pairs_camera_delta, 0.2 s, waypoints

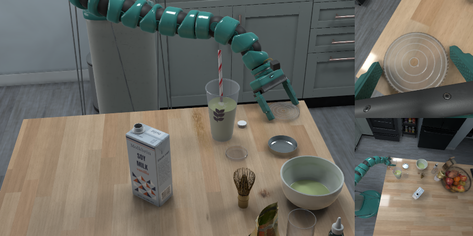R 332 -29 1639, 47 88 -1, -75 40 -53, 110. Camera 928, -4 -83 -56

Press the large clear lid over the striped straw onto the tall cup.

position x=+0 y=+0 z=+0 grip=-40
